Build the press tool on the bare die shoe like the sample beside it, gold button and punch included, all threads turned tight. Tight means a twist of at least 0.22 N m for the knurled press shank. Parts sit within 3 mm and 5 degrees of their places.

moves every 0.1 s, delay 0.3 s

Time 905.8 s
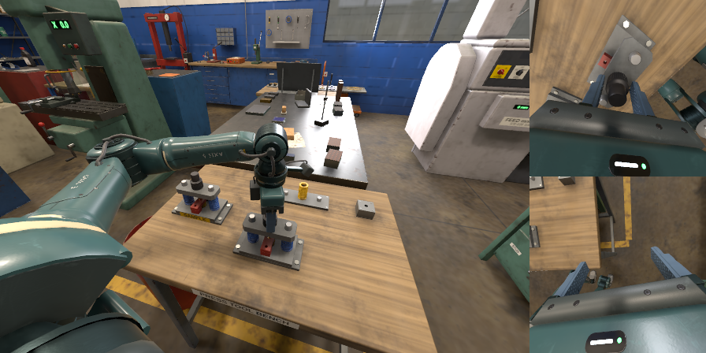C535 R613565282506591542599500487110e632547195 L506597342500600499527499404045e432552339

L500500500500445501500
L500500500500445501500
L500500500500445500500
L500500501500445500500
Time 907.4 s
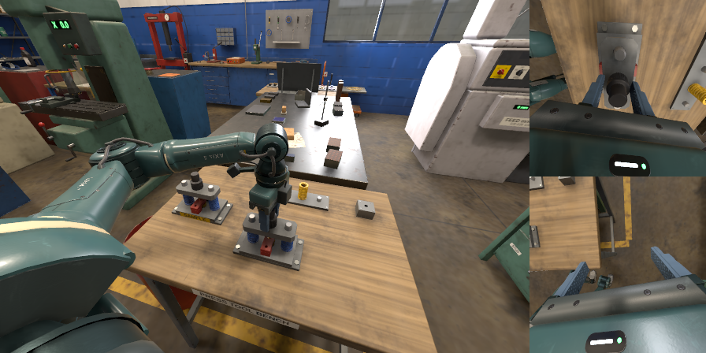C535 R613565282506591542599500487110e632547195 L506597342500600499545501589045e433553339

hold
hold
L500500499500513500500
L500500499500527500500
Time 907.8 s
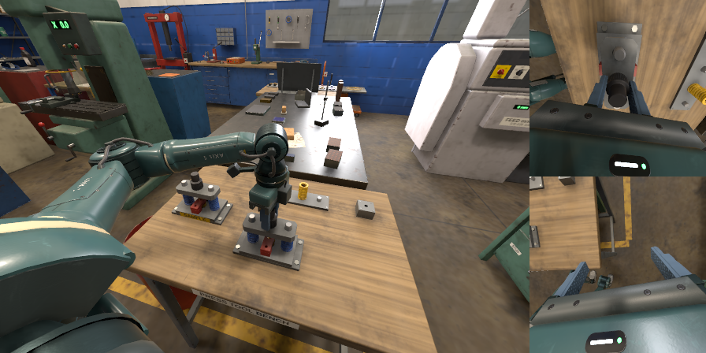C535 R613565282506591542599500487110e632547195 L506597342500600499545501589036e433553339

L500500499500541500500
L500500499500551500500
L500500499500557500500
L500500499500558500500
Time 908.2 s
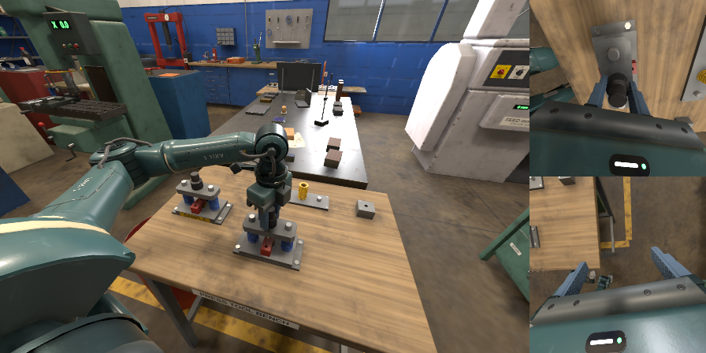C535 R613565282506591542599500487110e632547195 L506597342500600499566501575035e433553339

L500500499500558500500
L499500499500558500500e498496500
L499500499499558500500
L499500499499558500500
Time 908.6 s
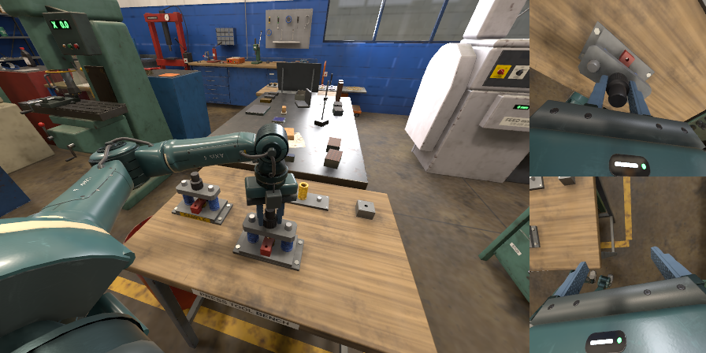C535 R613565282506591542599500487110e632547195 L506597342499600500600501505035e433553339

L499500499499557500500
L499500499499557500500
L499500499499558500500
L499500499499558500500
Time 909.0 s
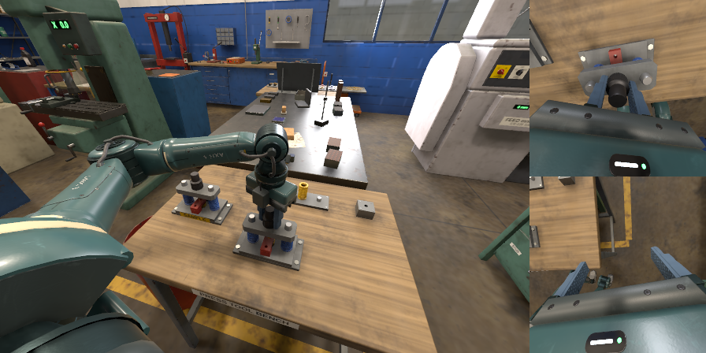C535 R613565282506591542599500487110e632547195 L506597342500600500564500424035e432552339

L499500499499558500500e498497500
L499500499499558500500
L499500500499558500500
L499500500499557500500
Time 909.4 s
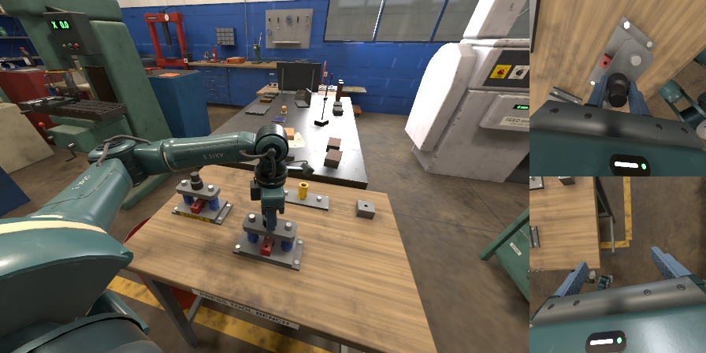C535 R613565282506591542599500487110e632547195 L507597342500600500498500400035e432552339

L499500500499557500500
L499500500499557500500
L499500500499557500500e499497500
L499500500500557500500
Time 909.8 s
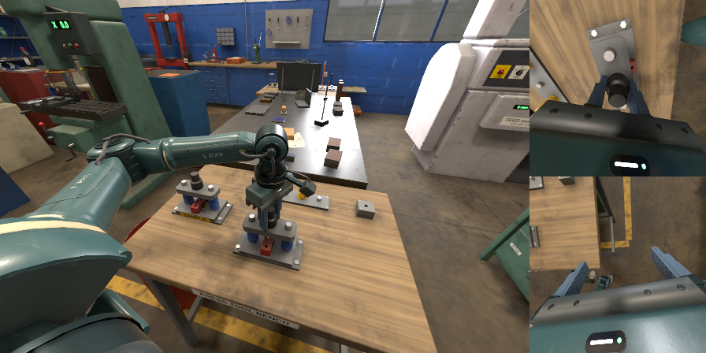C535 R613565282506591542599500487110e632547195 L506597342500600500419500442035e432551339

L499500500500557500500
L499500500500555500500
L499500500500545500500
L499500500500533500500
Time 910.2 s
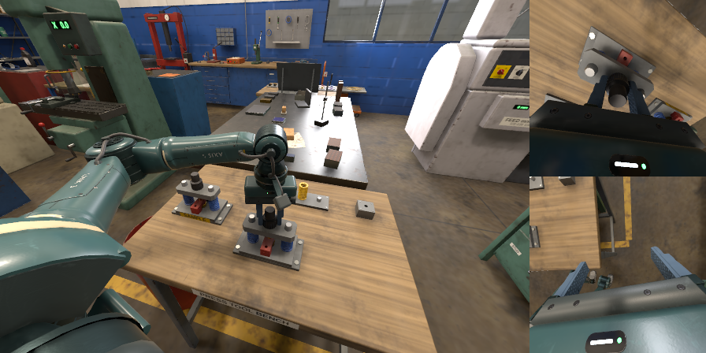C535 R613566282506591542599500487110e632547195 L506597342500600499400500509035e432551339

L500500500500526500500
L499500499500525500500
L500500500500525500500
L500500500500523500500
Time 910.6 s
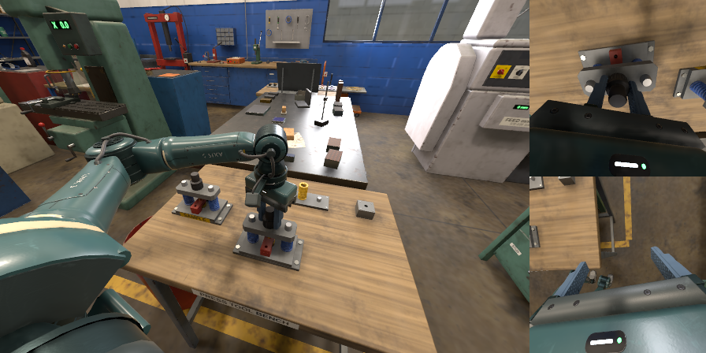C535 R613566282506591542599500487110e632547195 L506597342500600499425500566036e432551339

L500500500500516500500
hold
hold
hold
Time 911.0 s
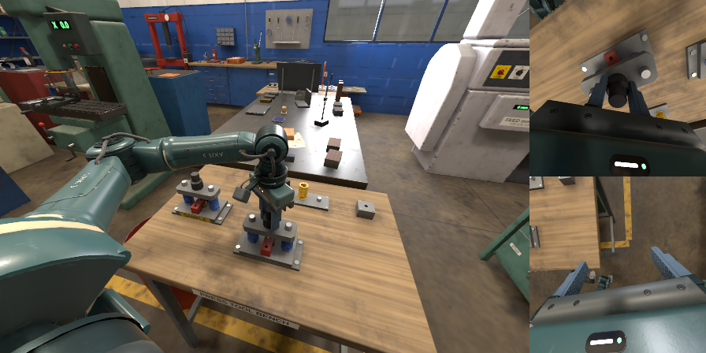C535 R613565282506591542599500487110e632547195 L506597342500600499445500583035e432551339

L500500500500502500510
hold
hold
hold
